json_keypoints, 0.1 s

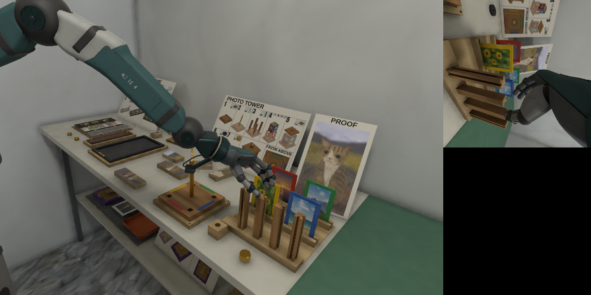R -90 -746 171, -61 -46 -64, 57 -82 4, 38, tips 15 20 124, 21 73 125, 4 74 125. Base. Camera -644 -469 535, 88 -26 -39, -26 -96 5
{"arm": {"points": [-16.2, -690.3, 248.1, -106.8, -721.7, 170.2, -73.3, -769.6, 172.6], "thumb": [15.0, 20.3, 124.0], "index": [21.1, 73.5, 125.1], "middle": [4.2, 74.1, 125.1]}, "base": [0.0, 0.0, 0.000]}

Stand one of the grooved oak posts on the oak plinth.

{"arm": {"points": [-15.4, -689.0, 229.2, -106.4, -720.8, 151.9, -72.7, -769.1, 154.5], "thumb": [15.2, 19.9, 124.1], "index": [21.1, 73.7, 125.1], "middle": [4.2, 73.3, 124.6]}, "base": [0.1, 0.0, 0.000]}
